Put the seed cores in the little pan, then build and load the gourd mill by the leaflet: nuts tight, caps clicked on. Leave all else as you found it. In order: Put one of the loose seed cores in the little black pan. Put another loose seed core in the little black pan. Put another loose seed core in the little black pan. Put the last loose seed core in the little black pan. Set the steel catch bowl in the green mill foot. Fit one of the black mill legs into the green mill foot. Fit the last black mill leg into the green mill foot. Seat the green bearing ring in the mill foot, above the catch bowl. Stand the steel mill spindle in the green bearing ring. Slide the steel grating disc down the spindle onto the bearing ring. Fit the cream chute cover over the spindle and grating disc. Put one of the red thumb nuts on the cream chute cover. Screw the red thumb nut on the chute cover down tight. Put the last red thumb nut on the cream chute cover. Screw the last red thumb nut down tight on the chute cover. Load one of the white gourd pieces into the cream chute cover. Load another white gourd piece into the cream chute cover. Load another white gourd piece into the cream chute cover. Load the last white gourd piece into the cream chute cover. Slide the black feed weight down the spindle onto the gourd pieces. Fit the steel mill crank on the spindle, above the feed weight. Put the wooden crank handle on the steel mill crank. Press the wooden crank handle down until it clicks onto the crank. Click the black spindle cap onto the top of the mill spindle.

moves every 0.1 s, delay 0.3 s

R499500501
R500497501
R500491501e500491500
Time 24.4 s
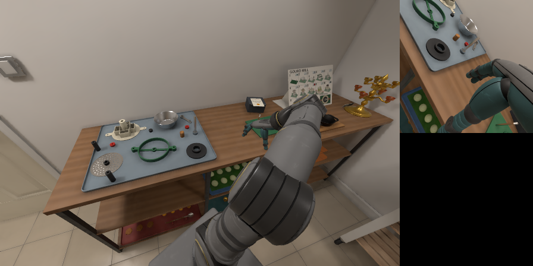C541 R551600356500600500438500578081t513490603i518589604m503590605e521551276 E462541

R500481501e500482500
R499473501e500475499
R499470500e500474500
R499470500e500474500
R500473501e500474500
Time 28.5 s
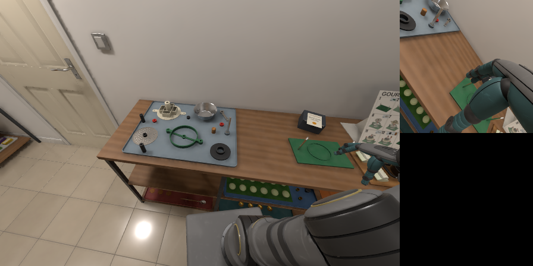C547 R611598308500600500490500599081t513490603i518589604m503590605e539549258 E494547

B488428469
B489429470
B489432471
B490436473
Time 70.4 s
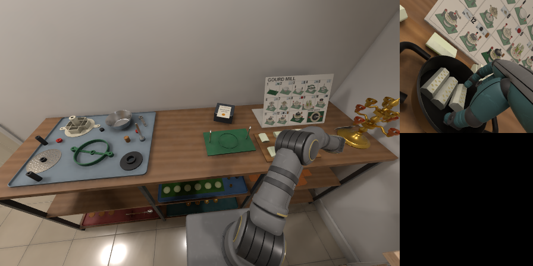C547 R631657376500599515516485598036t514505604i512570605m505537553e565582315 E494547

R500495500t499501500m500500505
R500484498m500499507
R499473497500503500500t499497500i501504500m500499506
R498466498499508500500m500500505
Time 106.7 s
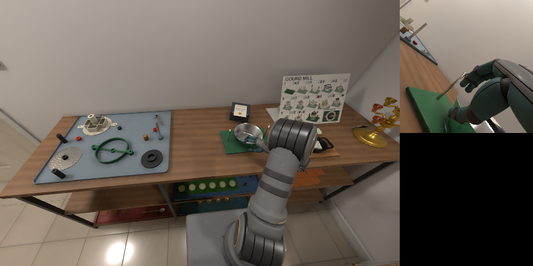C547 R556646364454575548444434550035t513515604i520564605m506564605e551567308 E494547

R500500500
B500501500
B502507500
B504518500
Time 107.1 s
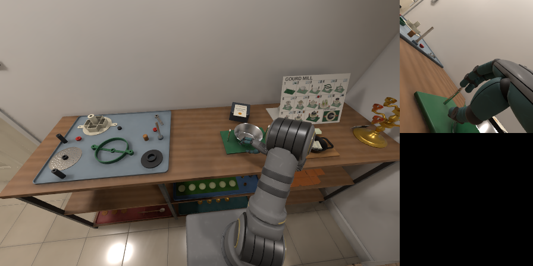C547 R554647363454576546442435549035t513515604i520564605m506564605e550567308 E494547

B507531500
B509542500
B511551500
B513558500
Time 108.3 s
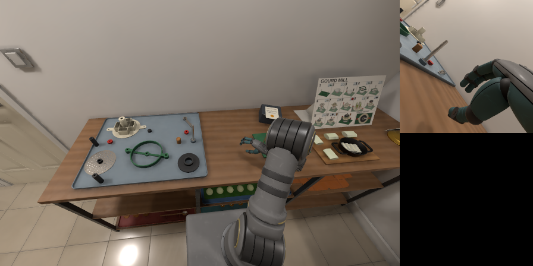C547 R554646363454576546442435549035t513515604i520564605m506564605e551567308 E494547

B506525500
B503514500
hold
hold
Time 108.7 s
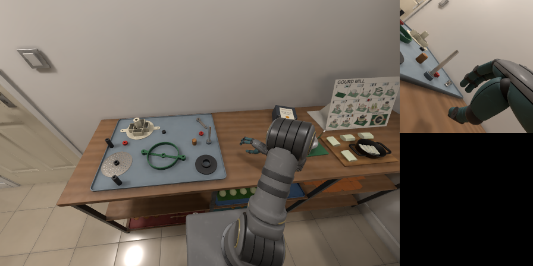C547 R554646363454576546442435549035t513515604i520564605m506564605e551566308 E494547

hold
hold
R497499501
R486496501499496498500
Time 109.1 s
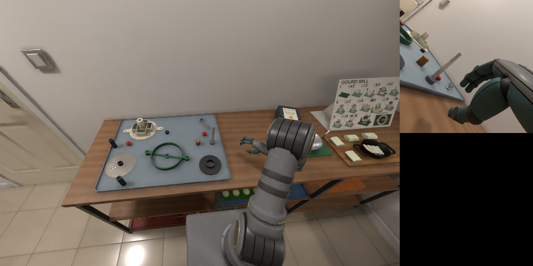C547 R554646363454576546442435549035t513515604i520564605m506564605e550567308 E494547

R470492503499492496500
R453488504498488493500
R442486505498485491500
R436484505498484490500
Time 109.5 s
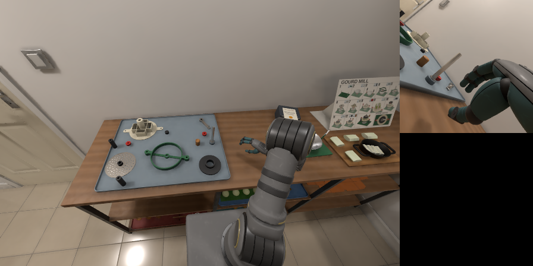C547 R552646363454576545441435549035t513515604i520564605m506564605e550566308 E494547

R435484504498483491500
R434486503498483491500
R434489501498483491500
R433492499499483490500
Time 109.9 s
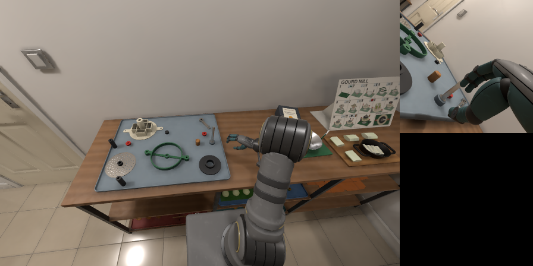C547 R535642365455581536428443540036t513515604i520564605m506564605e541560302 E494547

R433494496499484490500
R433496493500484491500
R433498490501484491500
R434499488502484491500
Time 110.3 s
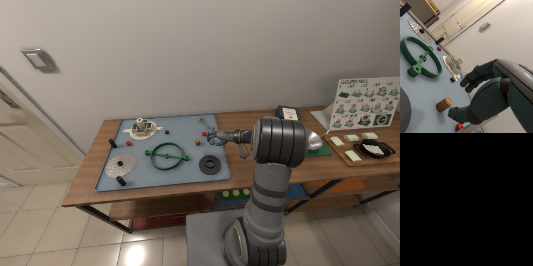C547 R511638365458587525416452525036t513515604i520564605m506564605e534556296 E494547

R435499485502485491500
R435499483502485492500
R435499481502485492500
R436499478503485492500e478503497
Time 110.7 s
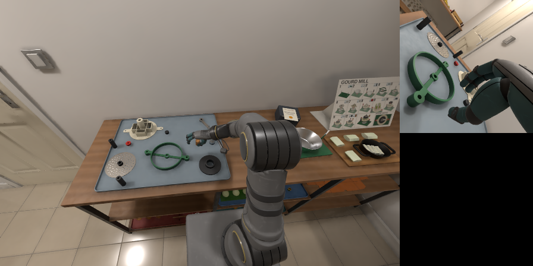C547 R488638361464592518408463507036t513515604i520564605m506564605e529555294 E494547

R437499476504485492500
R438499473504485493500
R439499472504485493500
R441499470505485493500
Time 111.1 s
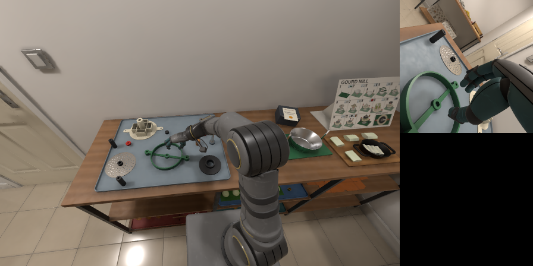C547 R466637355471595515404472489036t513515604i520564605m506564605e522555292 E494547

R442499468505485493500
R443500465505485493500
R444501464506485494500
R445505461506485494500
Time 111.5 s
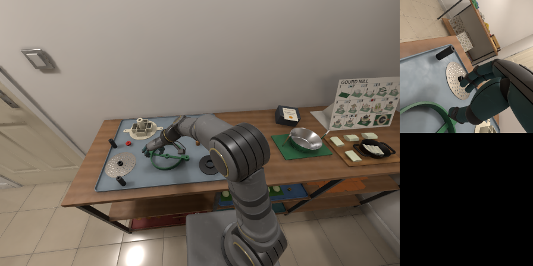C547 R445638345477596515406482471036t513515604i520564605m506564605e515557292 E494547

R448510462506486495500
R455514465505488495500
R465516471504490496500
R479512482503494498500e482511495
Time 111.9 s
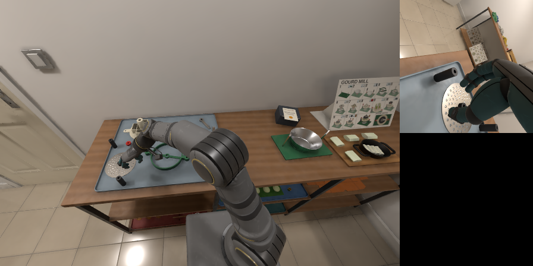C547 R425638333483597518412493453036t513515604i520564605m506564605e506560291 E494547

hold
hold
R501499500
hold
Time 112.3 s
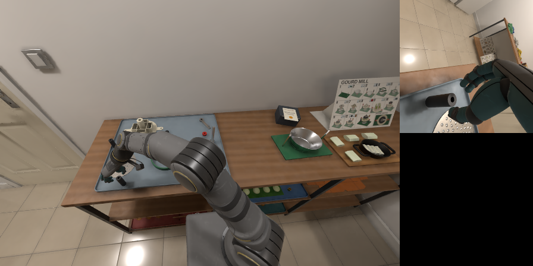C547 R412643322486597521419500442036t513515604i520564605m506564605e497566290 E494547

R501500500
R501507502
R501514504
R500519505
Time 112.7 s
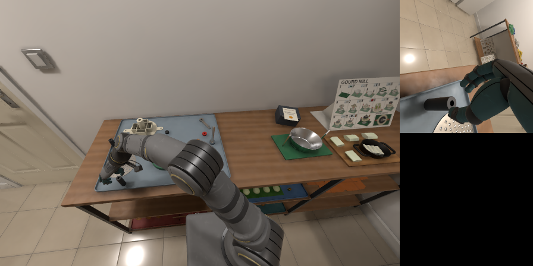C547 R411644322485597521419500442036t513515604i520564605m506564605e496566289 E494547

R500519505t500503500i500498500m500497500
R500514503t500509500i500493500m500492500
R500508502t500512500i500489500m500488500
Ri500490500m500495500
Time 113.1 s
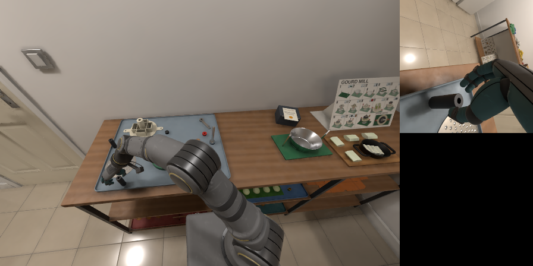C547 R411649323485597521419500442035t513515604i520564605m506564605e495567290 E494547

Rt500504500i500496500m500495500
Rt500499500i500501500m500499500
Rt501505498i500498499m499496499
Rt501510497i500496499m499495498
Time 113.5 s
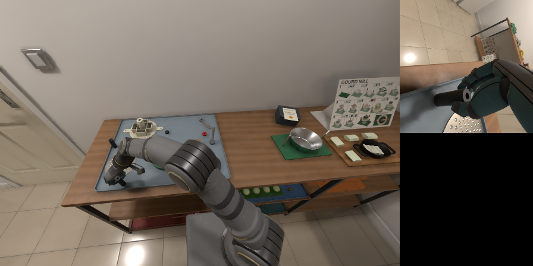C547 R410652323485597521419500442017t512525605i520554605m506555605e494569292 E494547

Rt501509497
Ri499496499
Ri499495499
hold
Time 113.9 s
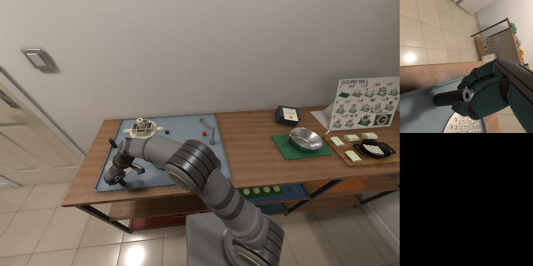C547 R410652323485597521419500442015t513526604i520554605m505553605e494569292 E494547

R501497500
R503486501
R507472502500501500500
R520461506500505500500
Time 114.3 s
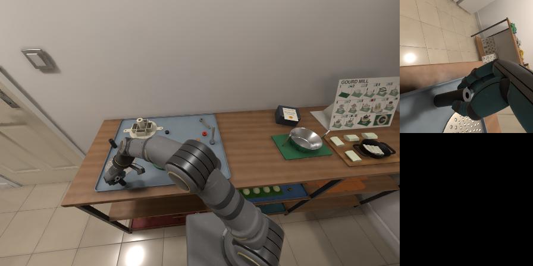C547 R410652323485597521419500442015t513526604i520554605m505553605e494569292 E494547

R534456509500509500500
R546455512500512500500
R551455514500513500500t500510497i499495498m500495498
R552457514500513500500t500511497i499494498
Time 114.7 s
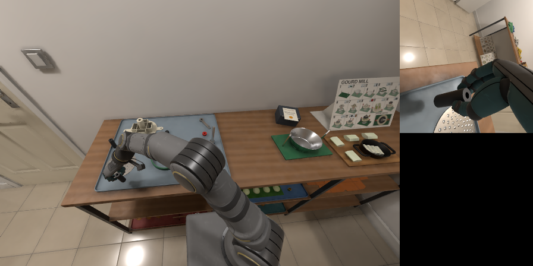C547 R414642324486597522417500444015t513526604i520554605m505552605e498565290 E494547

R552458514500513500500t500512497
R554460515499514499500m500495498
R556462516499515499500
R559469516499515499500
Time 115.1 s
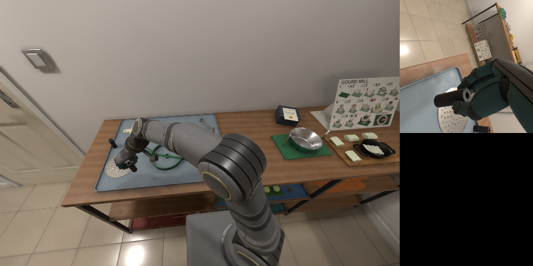C547 R431627329488596524410500457014t512526604i520554605m505552605e511555283 E494547

R562476517500516499500
R564486517500516499500
R565492518500517500500
R566497519500518500500
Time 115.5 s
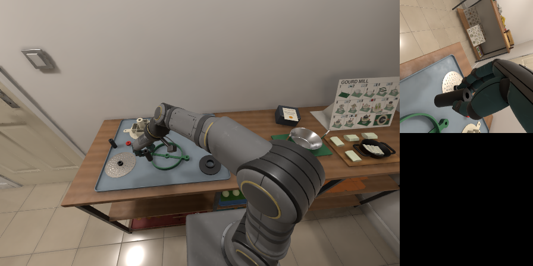C547 R450615334493596525404500474014t512526604i520554605m505552605e525550275 E494547

R567499519499518499500
R567500519499517499500e522501483
R566500519500517499500
R566500518500517500500
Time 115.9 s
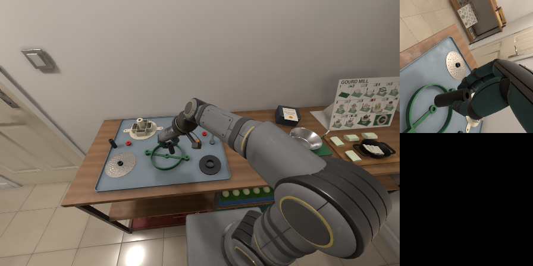C547 R472612340498596527400499494014t512526604i520554605m505552605e536548267 E494547

R566500518500517499500
R566500518500517499500
R565500519500517499500
R566500519500518500500
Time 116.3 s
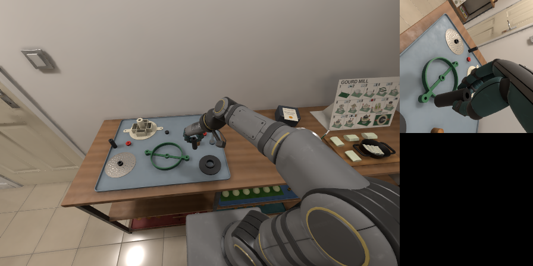C547 R495612346503596526401499514014t512526604i520554605m505552605e543549262 E494547

R566499519500518500500
R566500519500517499500
R565500519500517499500
R565500519500517499500
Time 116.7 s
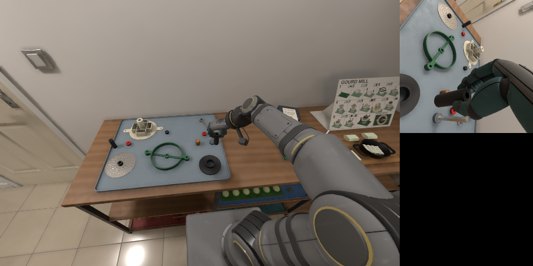C547 R518612353508597525406499534014t512526604i520554605m505552605e545549259 E494547

R565499519500517500500
R566499518500517500500
R566500519500517499500
R566501519500518499500
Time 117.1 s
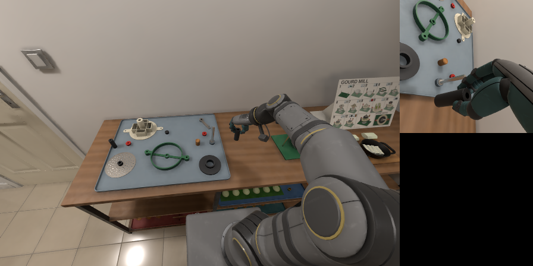C547 R541612359513597522415500553014t512526604i520554605m505552605e543549262 E494547

R565503519500518499500
R565506519500517499500
R565509518500517499500
R565512518500517499500
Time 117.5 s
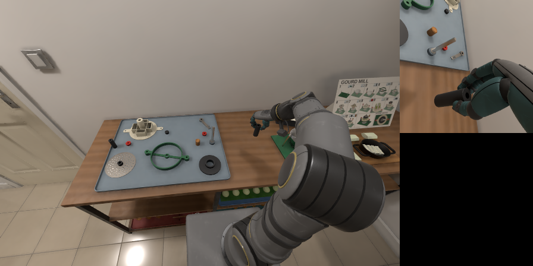C547 R564612365518597518428500569014t512526604i520554605m505552605e539549273 E494547

R565514518501517500500e510523550
R564516518501517500500
R562516518501516500500
R556515516500515499500
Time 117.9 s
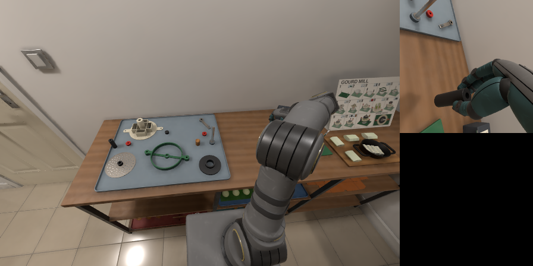C547 R586615371521597514443501582014t512526604i520554605m505552605e537553291 E494547

R547513514500513499500
R530508509
R514504505501504500500
hold
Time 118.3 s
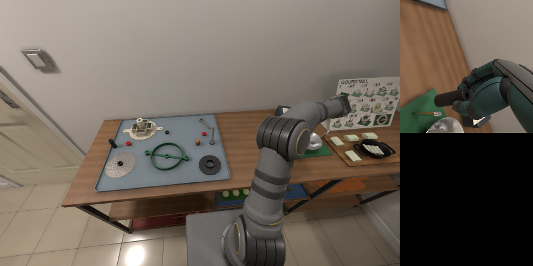C547 R607621377524597510460501591014t512526604i520554605m505552605e544563306 E494547

hold
hold
hold
R501500499502500503500
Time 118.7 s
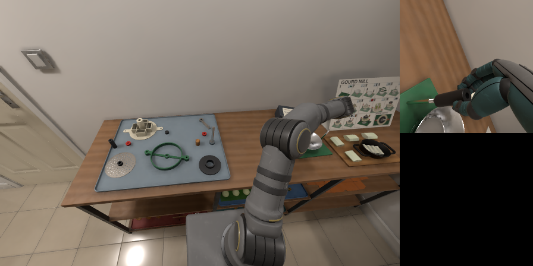C547 R613622378524597509465500594014t512526604i520554605m505552605e548567309 E494547

R502502498503500505500
R503505498503500505500
R501509499
R500512500
R500513500
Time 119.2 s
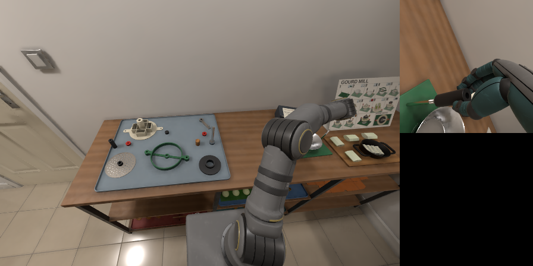C547 R613623378521597511465497594014t512526604i520554605m505552605e549567309 E494547

R500513500
R500512501
R500509500t502511497i499493498
hold
